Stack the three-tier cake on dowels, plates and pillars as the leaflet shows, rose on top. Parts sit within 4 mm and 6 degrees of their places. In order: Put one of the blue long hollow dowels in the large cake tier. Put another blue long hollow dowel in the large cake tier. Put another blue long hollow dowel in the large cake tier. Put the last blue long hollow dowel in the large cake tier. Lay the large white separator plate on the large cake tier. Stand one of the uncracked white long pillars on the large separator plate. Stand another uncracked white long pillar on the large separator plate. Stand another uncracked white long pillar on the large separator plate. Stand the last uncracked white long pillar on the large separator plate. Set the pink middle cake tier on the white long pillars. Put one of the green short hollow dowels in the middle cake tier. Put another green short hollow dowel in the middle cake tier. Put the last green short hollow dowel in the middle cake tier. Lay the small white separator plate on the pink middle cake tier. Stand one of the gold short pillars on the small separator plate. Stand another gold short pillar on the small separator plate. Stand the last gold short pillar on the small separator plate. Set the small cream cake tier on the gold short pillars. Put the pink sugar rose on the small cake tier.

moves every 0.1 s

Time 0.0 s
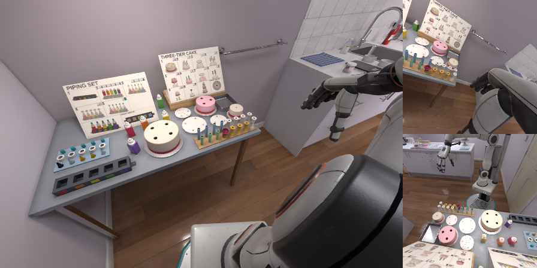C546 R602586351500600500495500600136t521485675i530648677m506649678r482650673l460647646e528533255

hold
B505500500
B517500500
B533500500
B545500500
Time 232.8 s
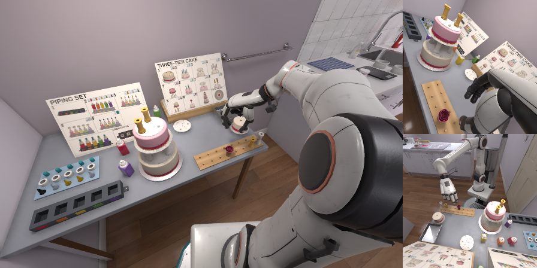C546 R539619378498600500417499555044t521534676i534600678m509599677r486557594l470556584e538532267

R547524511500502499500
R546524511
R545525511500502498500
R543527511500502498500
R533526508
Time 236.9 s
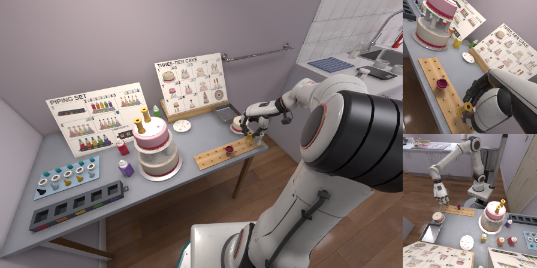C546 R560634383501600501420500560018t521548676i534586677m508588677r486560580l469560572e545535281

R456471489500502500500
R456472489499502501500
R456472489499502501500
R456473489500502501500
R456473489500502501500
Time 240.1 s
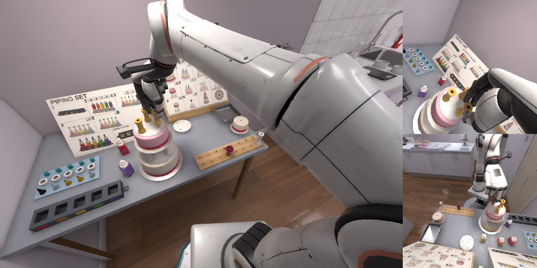C546 R458582359500600500431500572018t521548676i534586677m508588677r486560580l469560572e541532254

hold
R501499499
hold
R501500499
R500503499500500499500
R500505499
R500506499501500499500
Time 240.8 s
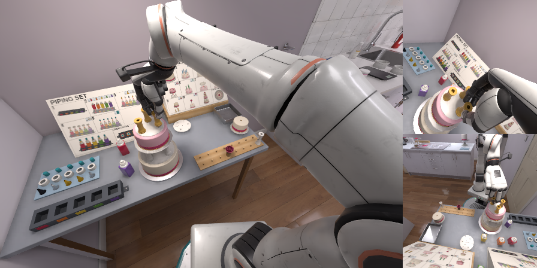C546 R458583359501600500431501572018t521548676i534586677m508588677r486560580l469560572e541532254

R501506499
R501506499
R501505499t500505499i499497499m500497499
R501502500t500501500i500499500m500499500
R501500500t500499500i500501500m500501500
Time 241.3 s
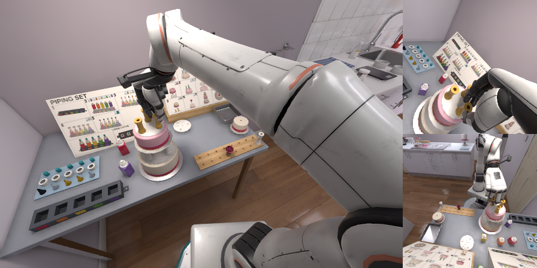C546 R457586359502600501431501572019t521546676i534586678m508588678r486560579l469560572e541532253

Rt500499500i500502500m500502500
Rt500498500i500503500m500503500
Rt500497500i500503500m500503500
Rt500491500i500509500m500508500r500500504l501498504
Rt501490500i500510500m500508500r500498505l500498504
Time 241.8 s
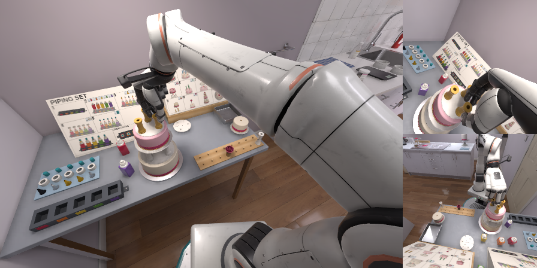C546 R457586359502600501431501572032t521540676i534593678m508595678r486560582l469559574e541532253

Rr500496506l501497508
Rt501496500r500498507l500499505
R501497500l500500504
R502486500m501501500r500500506l500500502
R507476503500498500500r500500503l501500502
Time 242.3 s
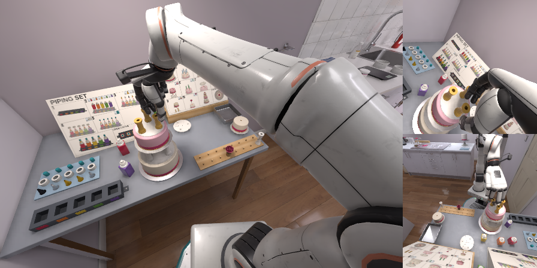C546 R458582359502600501431500572043t522534676i534599678m509599678r486557591l469557581e541532253

R521478512500495500500t500499500r500500503l501500502
R535490522499493500500t500496500i500504500m500504500r500500502l501500502
R543505526499492501500t500490500i500510500m500509500r500500502
R544517526499492501500t500485500i500515500m500514500l500499501
R543523525499492500500t500483500i500517500m500517500l500499501
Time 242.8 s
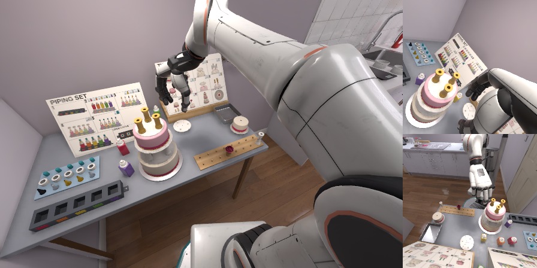C546 R477582371500600501421500561067t522523676i534611678m509611678r486557594l469556584e537532256

R541525525500493499500t500482500i500517500m500517500
R541526526500493499500t500484500i500515500m500515500
R541526525500492500500
R542525525500492500500
R542525525500492499500
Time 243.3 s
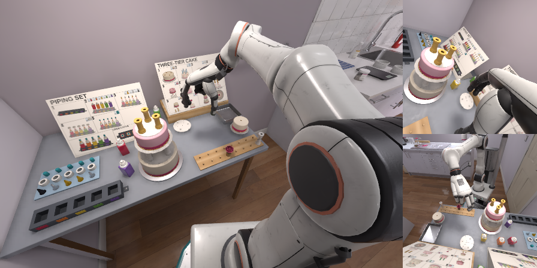C546 R499596384499600501413499549103t521504676i534628678m509628678r486557594l469556584e535532268

R541525525500492499500
R541526525500492499500
R540525524500492499500
R540525524500492499500
R540525524500493500500
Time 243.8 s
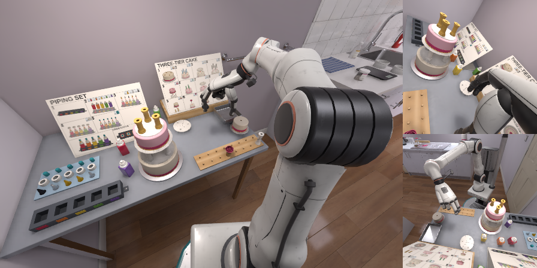C546 R521611398500600501406499534103t521504676i534629678m509629678r486557594l469556584e539536288

R541525524499493500500
R541525524500492499500
R541525525500492499500
R540524524500492499500
R540526524500492500500
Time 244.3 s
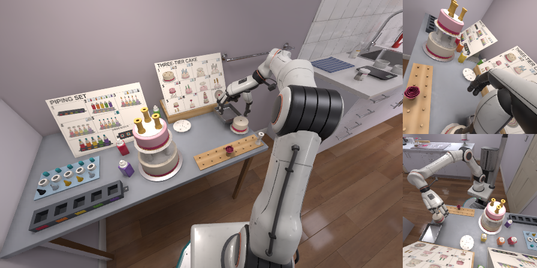C546 R543624412499600500402499519103t521504676i534629678m509629678r486557594l469556584e548548310

R539527524500493500500
R536528522500494499500
R526527515500495499500
R514523508501497499500
R505511503
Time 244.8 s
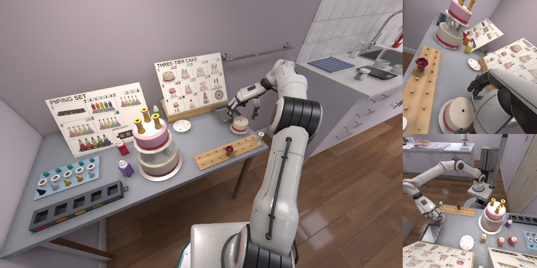C546 R558638420499600500401499510103t521504676i534629678m509629678r486557594l469556584e558564325

R501502500
hold
hold
hold
hold
R499498499
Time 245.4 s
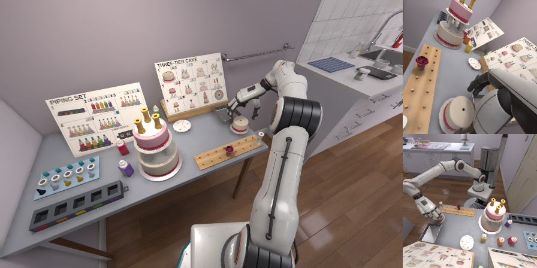C546 R558638421500600500401500510103t521504676i534629678m509629678r486557594l469556584e558564325

R498498499
hold
hold
R500500498t500503500i500498500m500499500
R500503498t500505500l501500500
R500508499t500502500i500498500m500498500
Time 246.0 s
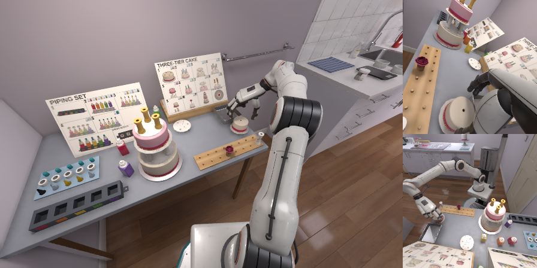C546 R557639420500600500401500510100t521506676i534627678m509628678r486557594l469556584e557564325

R500513500
R500515500
R500516499
R500516499
R500516499
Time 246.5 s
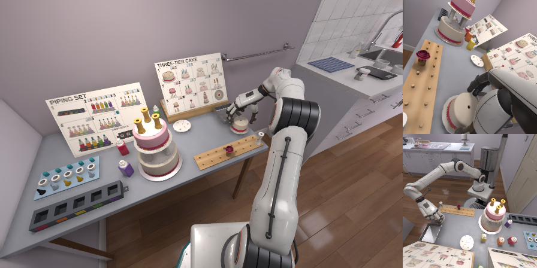C546 R557648421500600500401500510098t521507676i534627678m509627678r486557594l470556584e558565327

R500514499t500504500i500496500m500497500
R500509498t500506500i500494500m500495500
R500503499i500494500m500495500
Rt500505500i500494500m500495500
R500499499t500505500i500494500m500495500
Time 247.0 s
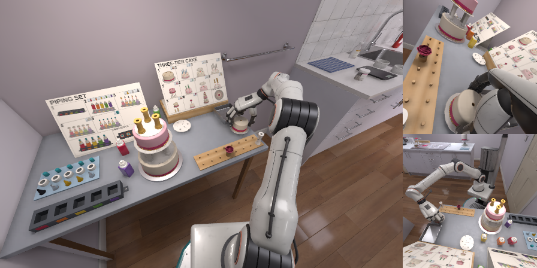C546 R557652421500600500401500510088t522512676i534621678m509622678r486557594l470556584e558566327

Rt500505500i500494500m500495500
Rt500500501i500500501m500495500
Rt500506500i500498500m500498499r500500499
Rt501516499i499493500m500494499r500501496l500500497
Rt501526497i499488499m499490498r500500496l501500496
Rt501527497i499487499m499488498r500500496
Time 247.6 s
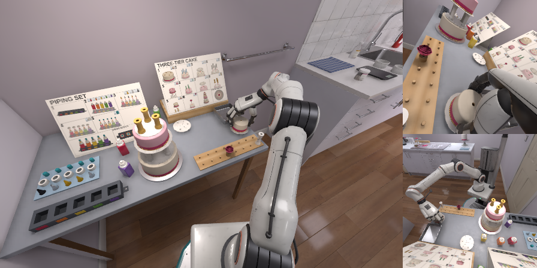C546 R557652421500600500401500510080t521516676i534618678m509618678r486557590l470556581e558566327

Rt501527497i499485499m500487498r500500496l501501496
Rr500500496
Rm500487498r500501496l501501497
Rr500501496l500501497
hold
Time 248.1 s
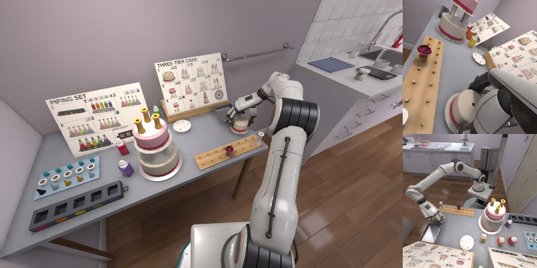C546 R557652421500600500401500510080t521516677i534617678m509617678r486558585l470558576e558566327

R500496499t502527497r499501496l500501497
R499492499
R497483498r499501497l500501497
R493476496
R484470491499501499500r500502498
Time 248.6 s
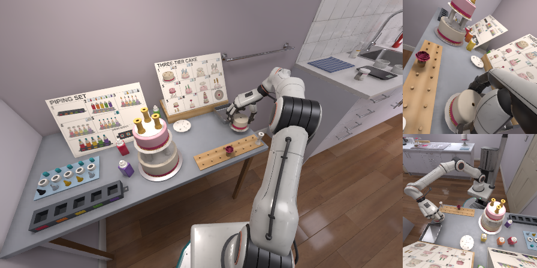C546 R555645419500600500401500511080t521516677i534617678m509617678r486558580l469559573e557564325

R475469486
R469469483498502499500
R468472482498502499500r500502499
R468473482498501499500
R468472482498501500500
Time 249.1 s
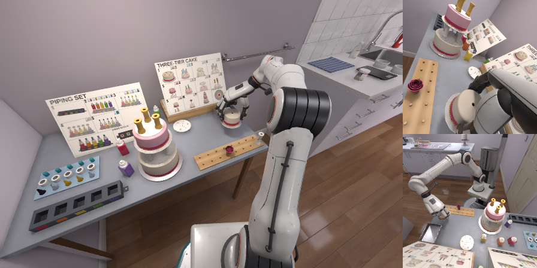C546 R539630410502600497401502513080t521516677i534617678m509617678r486561579l469559572e548551315

R468472482498502500500
R468473483498502500500
R468473482498501500500
R468472482498501500500
R469472482498502499500
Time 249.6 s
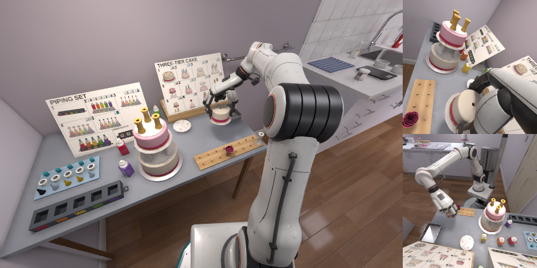C546 R521616401503600494401504517080t521516677i534617678m509617678r486561579l469559572e541543304

R468473482
R468473483498501500500
R468473482498502500500
R469473482498502500500
R469472482498501500500
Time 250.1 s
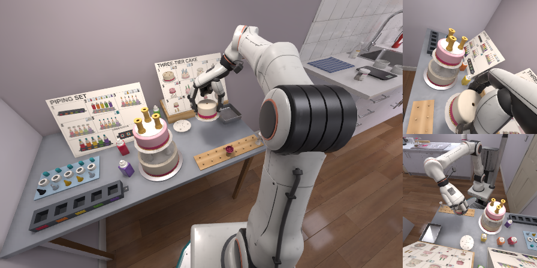C546 R504602392505599491402507519080t521516677i534617678m509617678r486561579l469559572e536538294

R469472483499501500500
R469473482499502500500
R468472482498502500500
R468473482498502500500
R469473482
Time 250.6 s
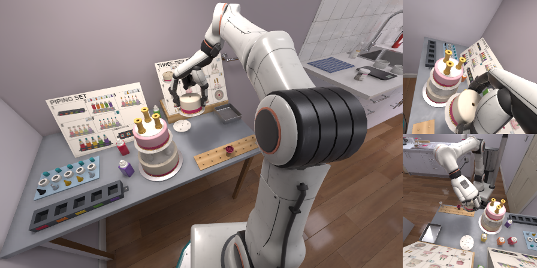C546 R486588382506599488403509522080t521516677i534617678m509617678r486561579l469559572e532536287

R469473482499501500500
R469472482498502499500
R470473483
R470473482498501500500
R469473482498502500500
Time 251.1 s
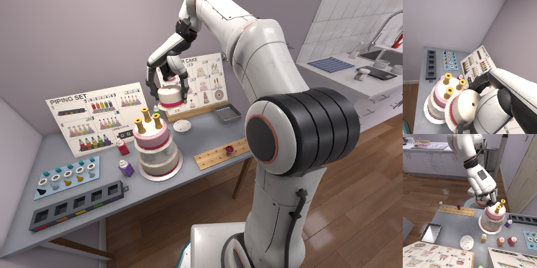C546 R469573373508599485404511525080t521516677i534617678m509617678r486561579l469559572e528535285

R469473483
R469473482499501500500
R469473482498502500500
R470474482
R474477485499501500500
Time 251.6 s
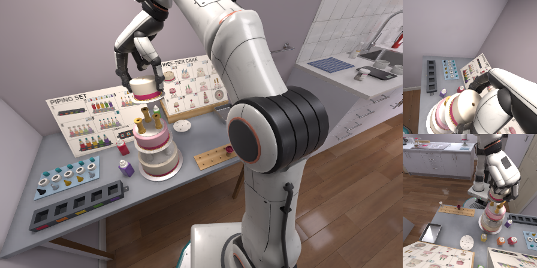C546 R452560364508598482405513527080t521516677i534617678m509617678r486561579l469559572e523537288

R480481487499501500500
R489489493
R498495497
hold
R502498499
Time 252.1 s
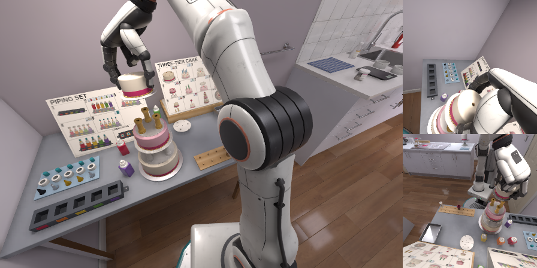C546 R447556361509598481405514528080t521516677i534617678m509617678r486561579l469559572e520538290

hold
hold
R502499499
R503499499
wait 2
R501498499
hold
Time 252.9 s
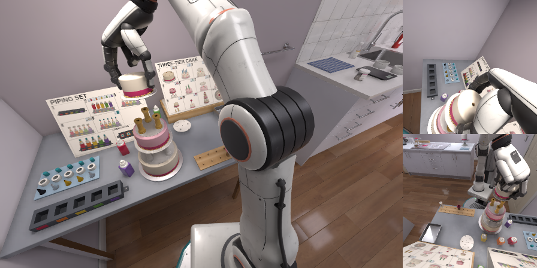C546 R448556362508598481405513528080t521516677i534617678m509617678r486561579l469559572e520538290

R502502498502500501500
R502510496505500503500
R503518494508500504500
R504524493511500506500
R504526493512500506500
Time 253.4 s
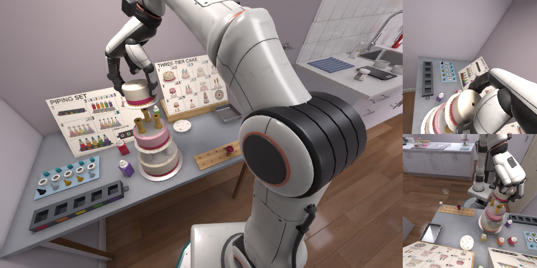C546 R448564361503600492404506529080t521516677i534617678m509617678r486561579l469559572e527534277

R503523494510500505500
R502516497506500503500
R502507499
hold
hold
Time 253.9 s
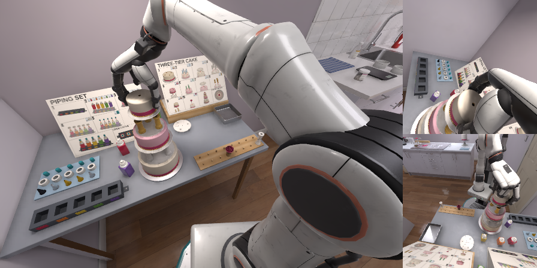C546 R448572360499600501404499529080t521516677i534617678m509617678r486561579l469559572e532532268

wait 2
R502499499
R502501499
R501503499
R501503500
R501503499
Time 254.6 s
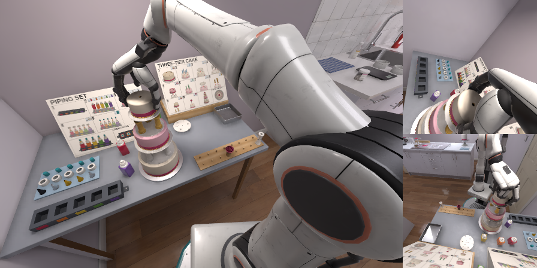C546 R448574360499600501404499529080t521516677i534617678m509617678r486561579l469559572e532532267

R502504499
R502504499
R501503500
R501503499
R501503499
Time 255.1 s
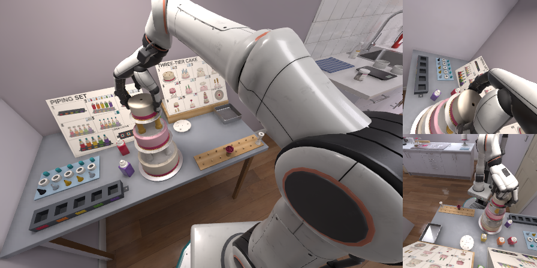C546 R448577360499600501404499529080t521516677i534617678m509617678r486561579l469559572e532532267

R501503499
R502503500
R501498499
R501498500
hold
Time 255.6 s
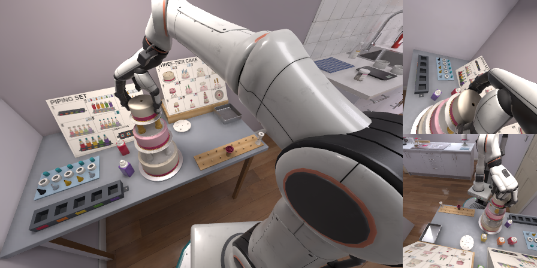C546 R448578360499600501404499529080t521516677i534617678m509617678r486561579l469559572e532532267

hold
Rt503527497i498486499m500488499l500501500
hold
R501499499t503524498i498487499m500489499
Rt501511499i499494499m500495499
Rt499500500i501500500m500500499l500499500
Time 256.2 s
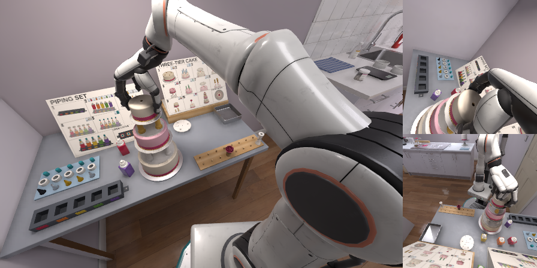C546 R448578360499600501404499529080t522516677i533617678m509617678r486561579l469560572e532532267

Rt499499500i501501500m500501500
R502499499t499499500i500502500m500502500
Rt500498500i500502500m500502500l501500500
Rt500497500i500504500m500504500
Rt500491500i500509500m500510500r500497506l501498505
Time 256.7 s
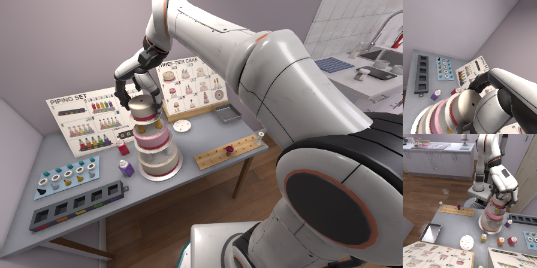C546 R448578360499600501404499529087t521512677i534620678m509621678r486561579l469559572e533532267

Rt500493500i500507500m500507500r500498505l501498504
Rr500497510l501497508
Rr500499506l501499504
R501491500r500500505
R501479500r500500503l501500502
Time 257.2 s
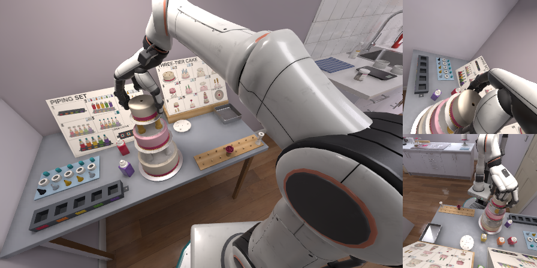C546 R448577360499600501404499529101t521505677i534627678m509628678r486558589l469556580e532532267

R506466500499501500500r500500503l500500502
R512458500t500501500i500499500m500499500r500499504l500499505
R526465502500501500500t500507500i500494500m500493500
R541481504500502500500t500512500i500488500m500488500
R550495506499503500500t500512500i500488500m500488500
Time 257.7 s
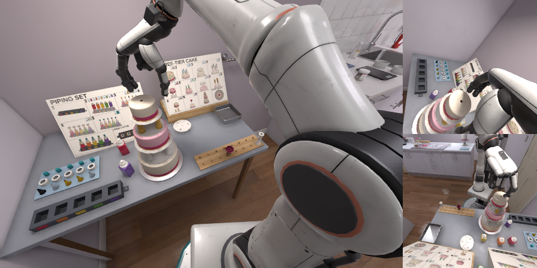C546 R459560361498600501405498531089t522511677i534621678m509622678r486557594l469555585e533532267

R552504506499503500500t500511500i500488500m500488500
R552510506499502499500t500510500i500489500m500489500
R552513505499502498500t500509500i500495500m500494500
R551517506500503498500t500502500i500496500m500496500
R550519505500503499500t500502500
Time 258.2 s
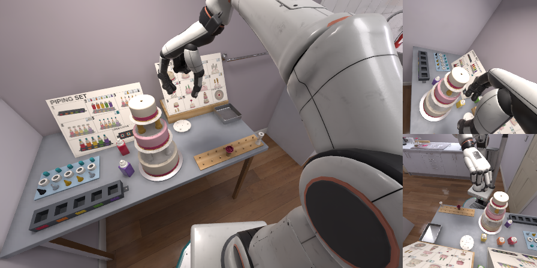C546 R486565364498600501407498536061t522526677i534608678m509608678r486557594l469555585e536532259

R548522505499502499500i499497499m500497499r500500499l501501499
R547524505499502498500t500499500i500499500m500499500r499500500l501500500
R545528505499502498500t500501500
R543531505499502498500t500501500
R540535505499502498500
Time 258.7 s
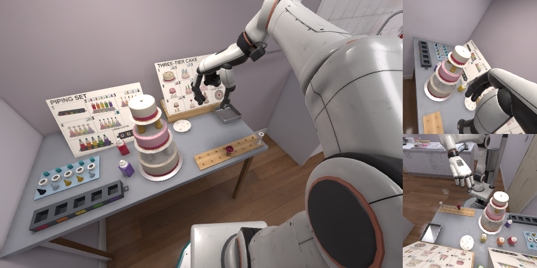C546 R510579367498600500408498540059t522526677i534606678m509606678r485557594l470555585e535532257

R537538504500502498500
R533541503500502499500
R529543502500502499500
R525546502
R521548502
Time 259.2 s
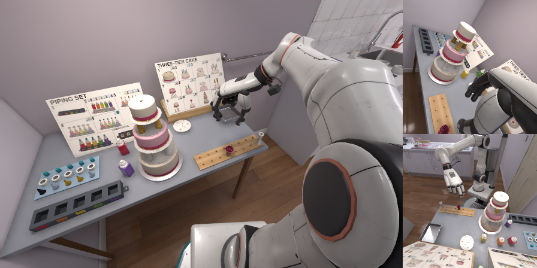C546 R527602369498600500410498543058t522526677i534606678m509606678r485557594l470555585e535532260

R517548502500501499500
R513549501
R509550500
R506551500
R504543500
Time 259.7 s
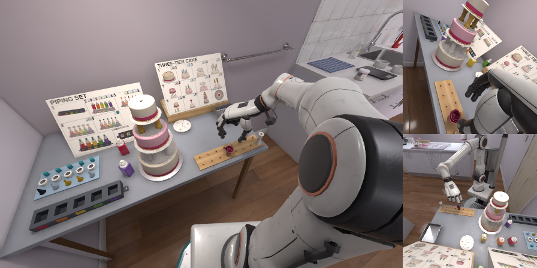C546 R534629370499600499410499544058t522526677i534606678m509606678r485557594l470555585e538532268

R501533499
R500520499
R500507499
hold
hold
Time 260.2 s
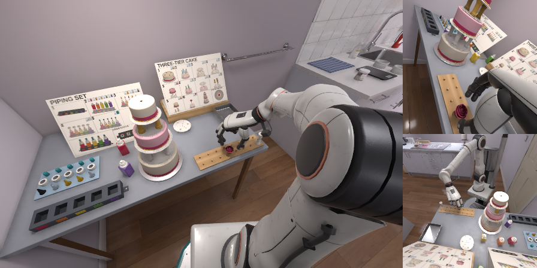C546 R534639370499600500410499544058t522526677i534606678m509606678r485557594l470555585e539532271

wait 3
R499499500
hold
hold
R500500500
hold
R500501500t500504500i500496500m500495500
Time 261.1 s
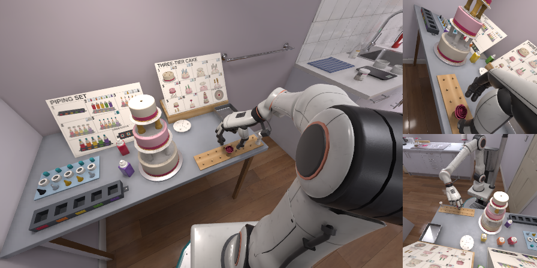C546 R534639370499600500410499544058t522526677i534606678m509606678r485557594l470555585e539532271

R501505499t500505500i500495500m500494500
R501511498t500505500i500495500
R500514498t500502500i500499500m500499500
R500515499t500505499i499497499m500497499r500500498l500501498
R500514499t500502500i500499500m500500499r501500500l500501500
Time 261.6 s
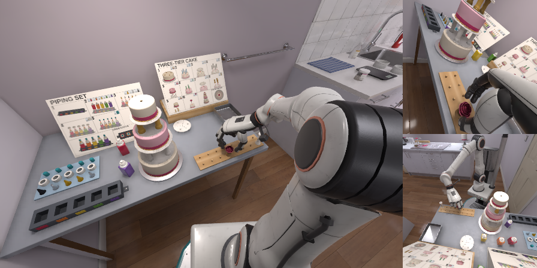C546 R534646370499600500410499544045t522533676i533600678m509599678r485557593l470556584e539533274

R500512499t500503500i500498500m500498500r500500499l500500499
R500508500501500499500t499499500i500501500m500500501r500500501l501500501
R500504500t499504500i500495500m500496500
R500501499m500495500
Rt500504500
